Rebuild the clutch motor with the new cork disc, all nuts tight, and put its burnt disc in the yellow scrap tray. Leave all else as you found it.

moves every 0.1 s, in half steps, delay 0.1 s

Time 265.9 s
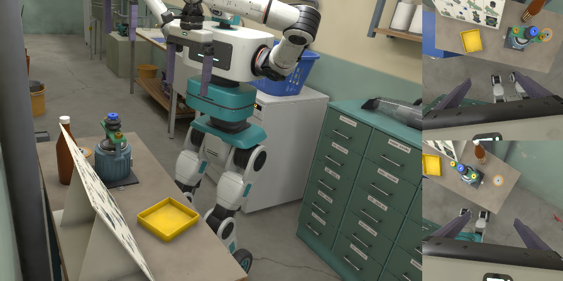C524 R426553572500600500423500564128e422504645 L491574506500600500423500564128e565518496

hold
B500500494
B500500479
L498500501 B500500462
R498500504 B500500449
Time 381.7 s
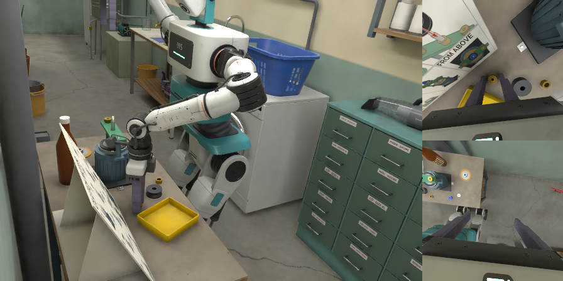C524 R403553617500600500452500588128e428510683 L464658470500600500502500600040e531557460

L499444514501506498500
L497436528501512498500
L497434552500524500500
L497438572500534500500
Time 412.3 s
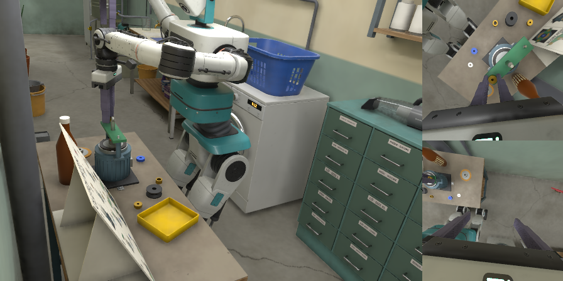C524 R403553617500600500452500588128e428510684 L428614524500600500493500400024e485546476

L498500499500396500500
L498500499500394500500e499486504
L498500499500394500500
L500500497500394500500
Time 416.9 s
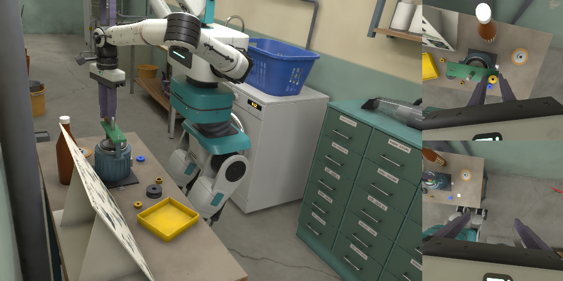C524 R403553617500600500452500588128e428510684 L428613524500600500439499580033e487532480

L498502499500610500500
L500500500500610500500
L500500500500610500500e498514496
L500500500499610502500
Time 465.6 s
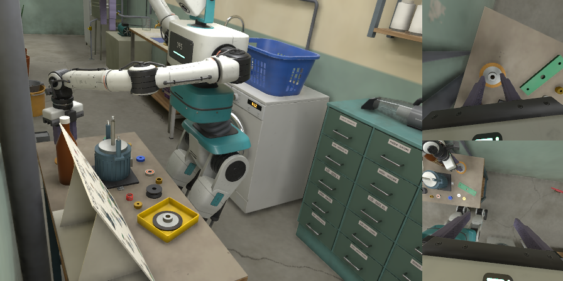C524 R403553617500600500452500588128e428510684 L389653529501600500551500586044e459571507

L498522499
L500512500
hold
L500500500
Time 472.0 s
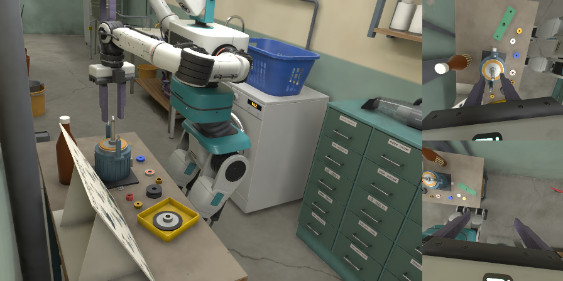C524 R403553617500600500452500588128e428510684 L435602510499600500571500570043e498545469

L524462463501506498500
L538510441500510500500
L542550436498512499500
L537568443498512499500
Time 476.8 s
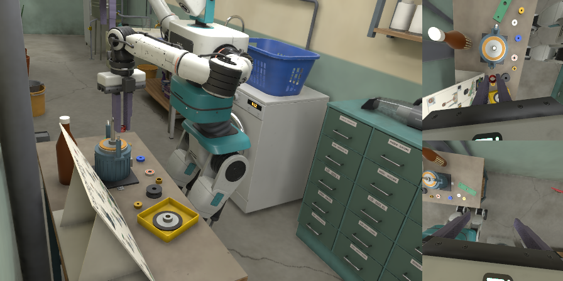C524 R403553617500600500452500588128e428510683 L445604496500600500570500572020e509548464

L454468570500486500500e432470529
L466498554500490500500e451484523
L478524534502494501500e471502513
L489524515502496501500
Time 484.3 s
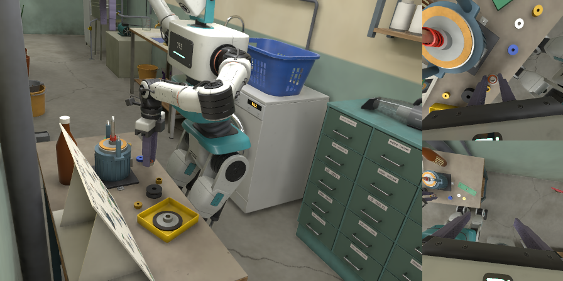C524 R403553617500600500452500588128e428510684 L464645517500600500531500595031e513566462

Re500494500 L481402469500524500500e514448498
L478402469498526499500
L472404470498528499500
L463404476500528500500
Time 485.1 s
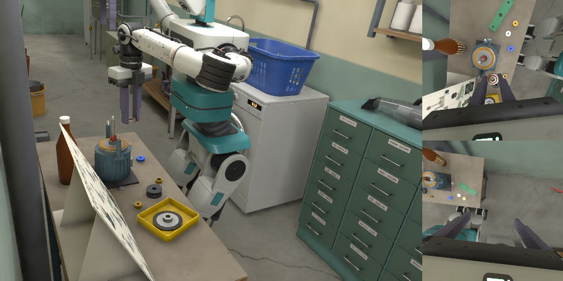C524 R403553617500600500452500588128e428509684 L448604508500600501566499575031e510548464

L434484516499520502500
L456518513499512502500
L479522505499506502500
L494508501
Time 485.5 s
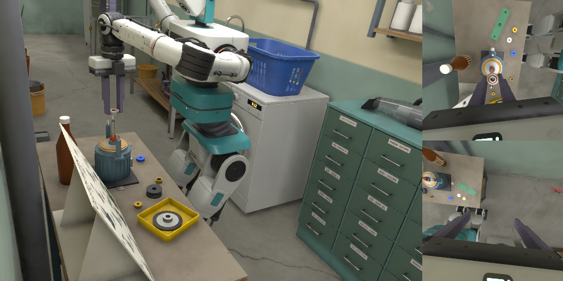C524 R403553617500600500452500588128e428510684 L435602511501600500576499565031e497544469

hold
hold
L500508500
L500516500
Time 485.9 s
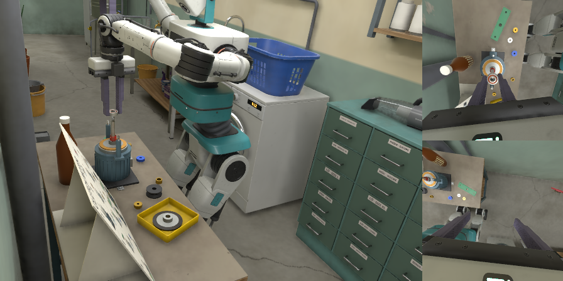C524 R403553617500600500452500588128e428510684 L435603511500600500576500565031e497545469

L500524500
L500528500
L500534500
L500540500
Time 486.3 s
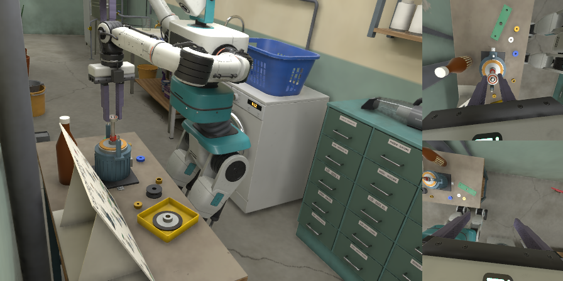C524 R403553617500600500452500588128e428510684 L435608511500600500576500565031e497547469

L500550500
L500552500
L500542500e502514497
L500526500e500502500
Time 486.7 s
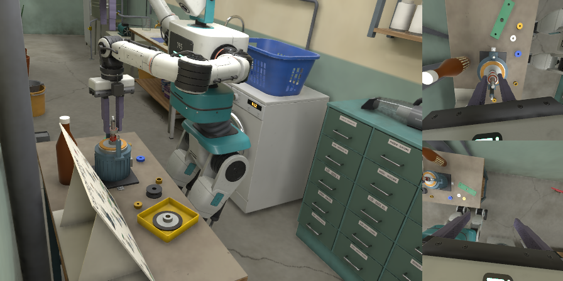C524 R403553617500600500452500588128e428510684 L435618511500600500576500565031e497552468

L500512500e500500500
Le500500500
hold
hold
L500502500500500500517
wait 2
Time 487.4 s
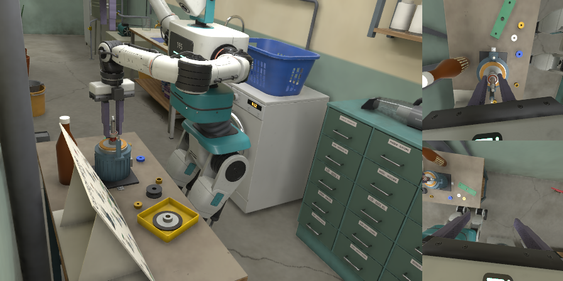C524 R403553617500600500452500588128e428510684 L435620511500600500576500565031e497552468

hold
hold
hold
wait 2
L500478500
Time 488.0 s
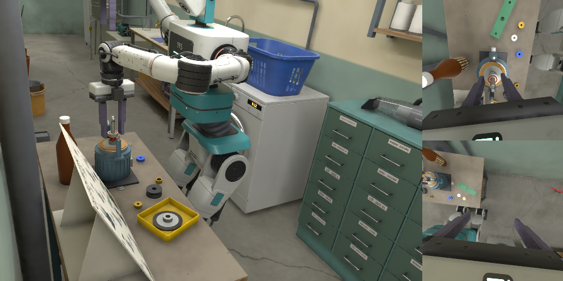C524 R403553617500600500452500588128e428510684 L435621511500600500576500565048e497553468

L500456500
L500434500
L498422503500502500510
L479436519500506500500
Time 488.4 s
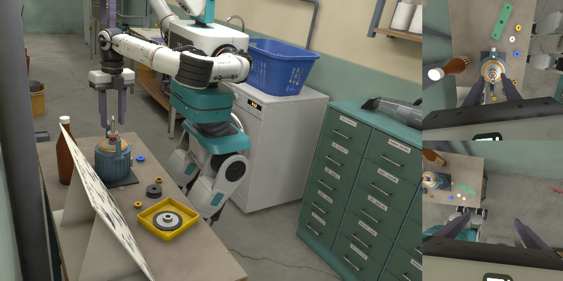C524 R403553617500600500452500588128e428510684 L435610511500600500576500565048e497549468

L459464537500512500500
L446498554500518500500
L443528565498522499500e429504547
L448546568500524500500e433512548
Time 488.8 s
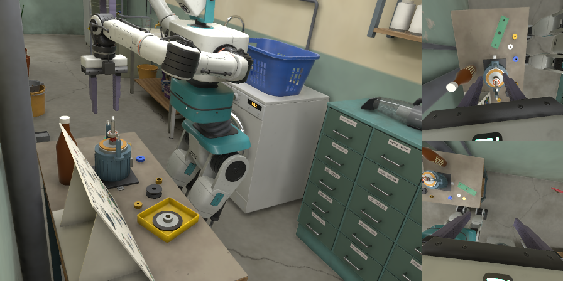C524 R403553617500600500452500588128e428510683 L426604520500600500583500556058e488545474

L457554570502524501500e444520543
L468562568502524501500
L475566568499522502500
L485570568499522502500
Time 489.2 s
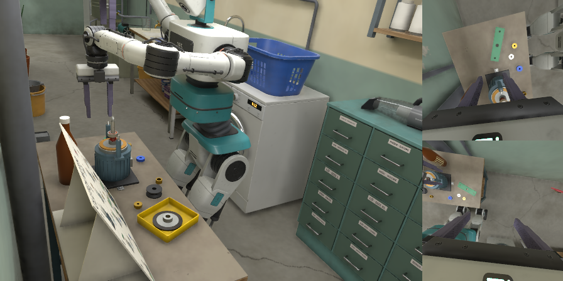C524 R403553617500600500452500588128e428510684 L417617535501600500592499540058e474549485

L493574564502522501500
L498576563502522501500
L501576563502522501500
L501576560502520501500e475532538
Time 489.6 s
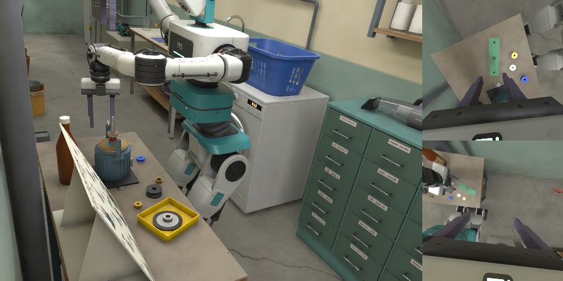C524 R403553617500600500452500588128e428510684 L416636552501600500598499522058e465561496

L501574553500518503500e478530536
L503566537499512502500e487538528
L501556518500506500500e494534518
L500534507
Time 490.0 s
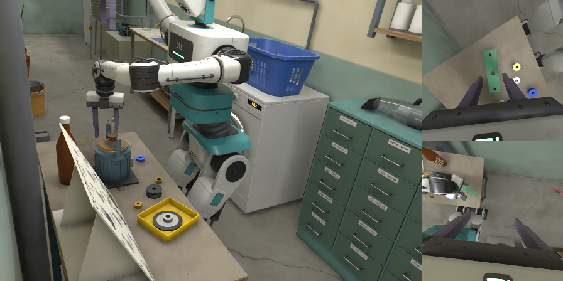C524 R403553617500600500452500588128e428509684 L416650560500600500599500513058e461568502

hold
hold
hold
hold
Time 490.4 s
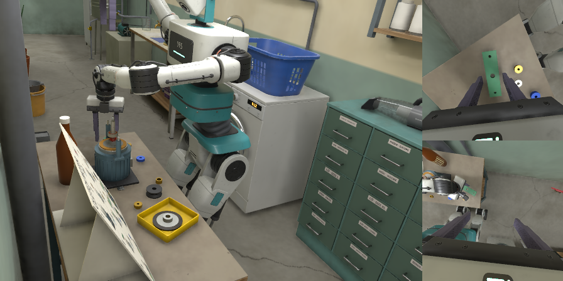C524 R403553617500600500452500588128e428509684 L416652560500600500599500512058e461569503

L500516500500502500500
L500532500
L502536501
L500528500
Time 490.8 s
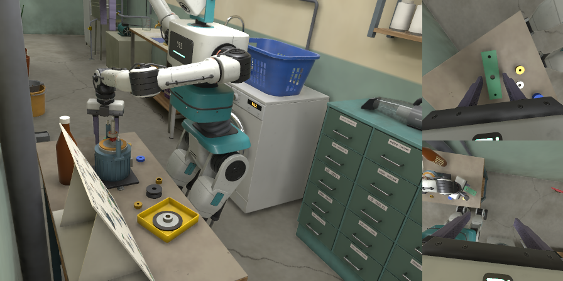C524 R403553617500600500452500588128e428509684 L416657560500600500599500512058e461572503

L500514500
hold
L500500500
L501500498500500500460
L501500498500500500460
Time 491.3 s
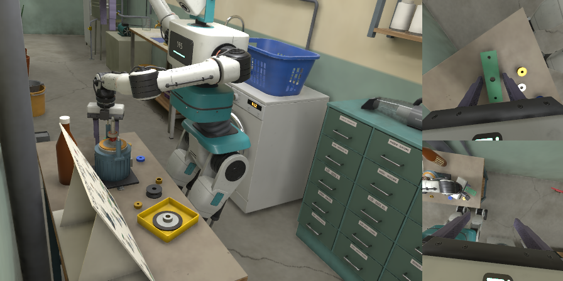C524 R403553617500600500452500588128e428509684 L416659560500600500599500512058e461573504

L500500500500500500460
hold
L500500500500500500460
L500500500500500500490
L500500500500500500490
L500500500500500500490
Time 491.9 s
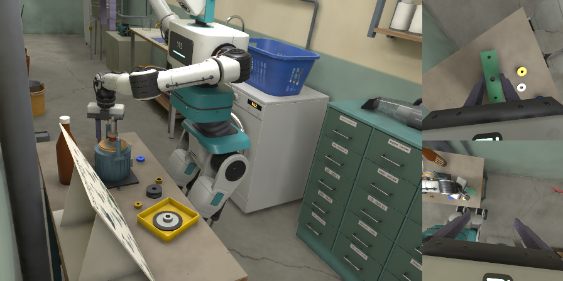C524 R403553617500600500452500588128e428509684 L416659560500600500599500512042e461573503

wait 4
L500484500
L500466500
L500446497500498500500
L502428494500496500500e502460487
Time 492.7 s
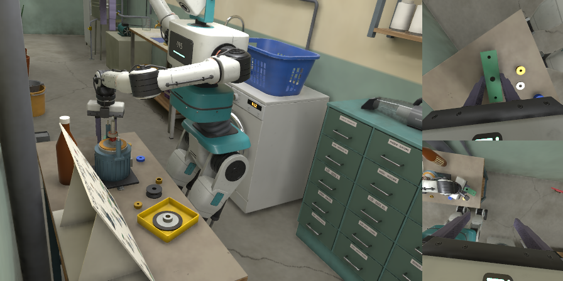C524 R403553617500600500452500588128e428509684 L416656560500600500599500512042e461571503

Re498504499 L505412486500492500500e505448479
L507404480500490500500e509446474
L509400477501488498500e515446476
Re500498500 L510398475501488498500e516446477
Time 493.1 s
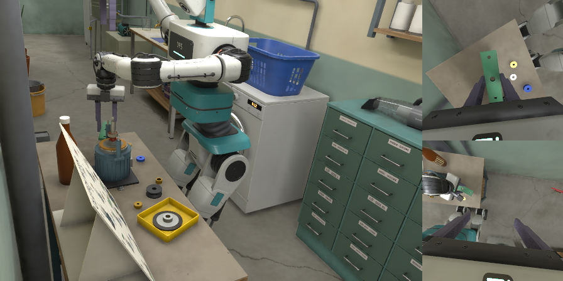C524 R403553617500600500452500588128e428511683 L417635557499600500598501518042e464558497

L512400474498488499500e518450479
L511402468500486500500e521448478
L516412457500486500500
L520416445500486500500
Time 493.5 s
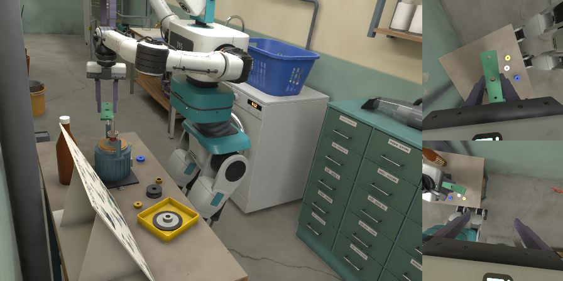C524 R404553617500600500452500588128e428510684 L420615551500600500596500527042e467549493

L528430431500484497500
L531444421500484497500
L534462413500486500500
L536478407500486500500e569492446
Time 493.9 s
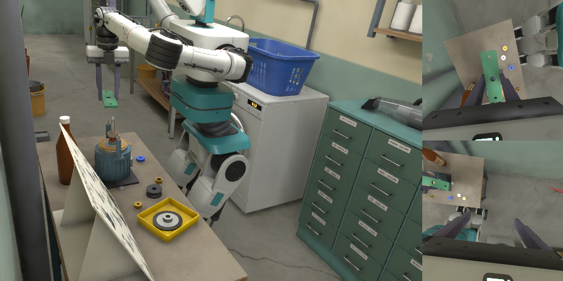C524 R403553617500600500452500588128e428510684 L426598534500600500592500539042e481543480

L538490404498486499500
L536500410498488499500
L525520434500492500500
L515536459500494500500
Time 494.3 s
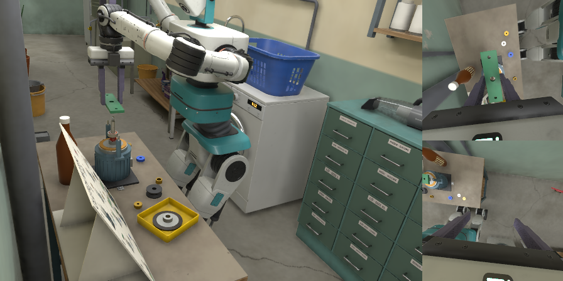C524 R403553617500600500452500588128e428510684 L434597514499600500588500548042e495545470

L506528482498498499500
hold
hold
hold
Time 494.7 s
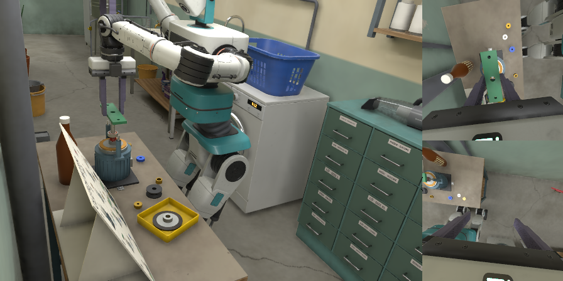C524 R403553617500600500452500588128e428510684 L435602511500600500587500549042e497547469

L500502500
L500506500
L500514500
L500522500
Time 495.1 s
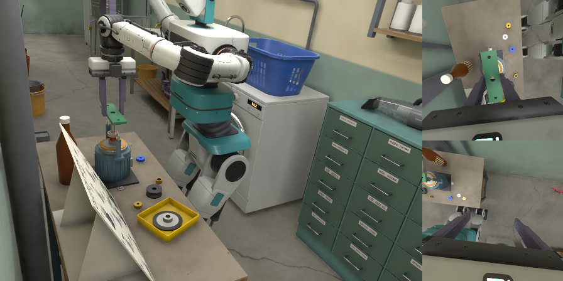C524 R403553617500600500452500588128e428510683 L435603511500600500587500549042e497547469

L500526500
L500526500
L500528500
L500532500e501506498
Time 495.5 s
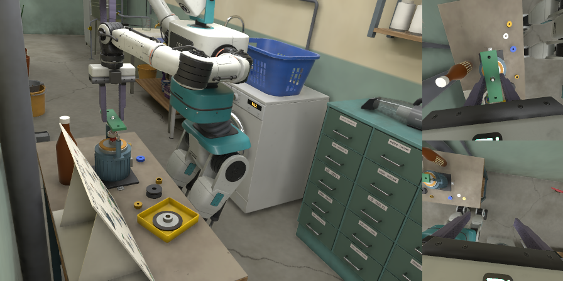C524 R403553617500600500452500588128e428510683 L435608511500600500587500549042e497550469

L500526500
L500516500
L500508500
hold
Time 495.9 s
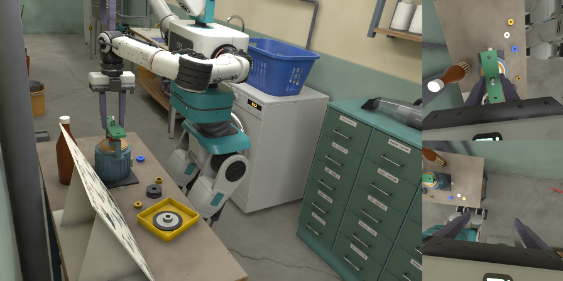C524 R403553617500600500452500588128e428510684 L435614511500600500587500549042e497551468

hold
L500506500
L500514500
L500516500
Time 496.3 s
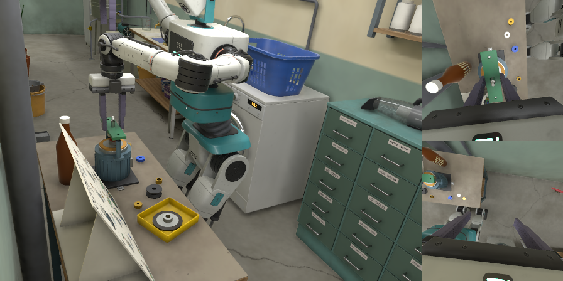C524 R403553617500600500452500588128e428510684 L435616511500600500587500549042e497552468

L500514500
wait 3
L500502500500500500515
hold
hold
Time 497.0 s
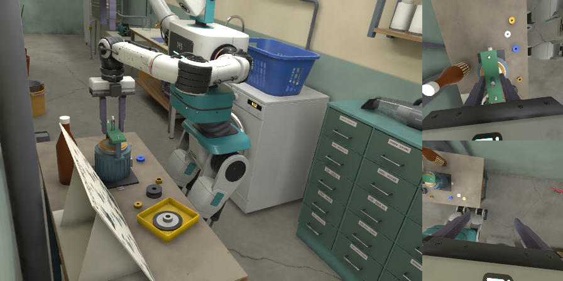C524 R403553617500600500452500588128e428510684 L435618511500600500587500549042e497553468

hold
hold
hold
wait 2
L500484500
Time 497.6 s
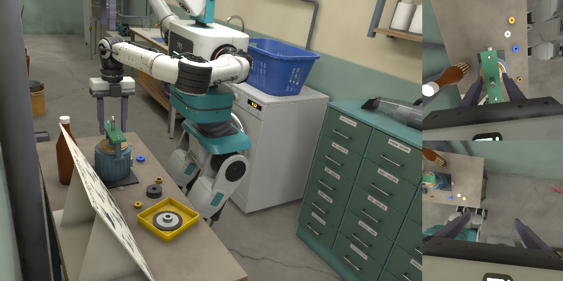C524 R403553617500600500452500588128e428510684 L435618511500600500587500549057e497553468

L500464500
L500446500
L500432503
L500418510500496500500
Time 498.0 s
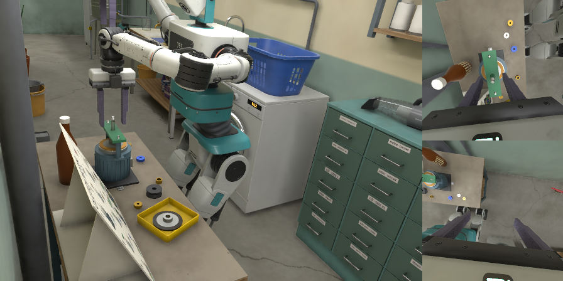C524 R403553617500600500452500588128e428510684 L435609511500600500587500549057e497550468

L501418523500488500482
L501456553500478500500e475464521
L501500577501468498500
L500530584501462498500
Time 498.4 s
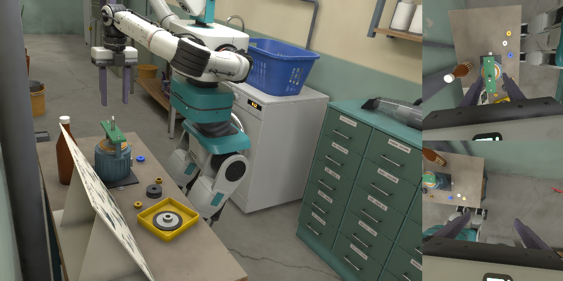C524 R404553617500600500452500588128e428510684 L435597521500600500578500562045e491542473

L501546580500462500500
L501556573500462500500
L501562570502460501500
L502566566502460501500
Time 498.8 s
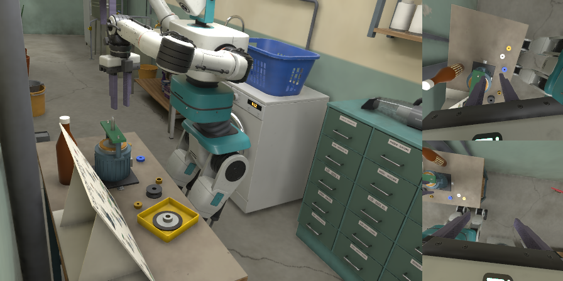C524 R403553617500600500452500588128e428510684 L435609538500600499557501582039e482544479

L501570563503462500500e460520531
L499574559501462498500e461520533
L500578554500462500500
L501578553502462501500
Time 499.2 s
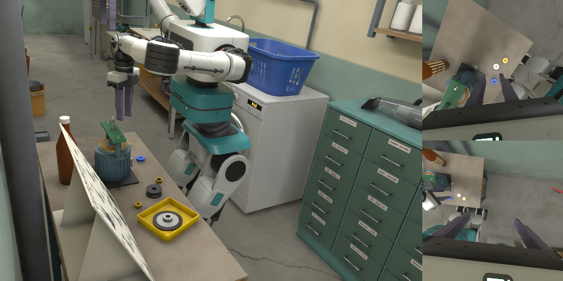C524 R403553617500600500452500588128e428510683 L436625551501600499530500595039e472550487

L501578553502462501500
L501580553502462501500
L501580550500464500500
L500574537500474500500
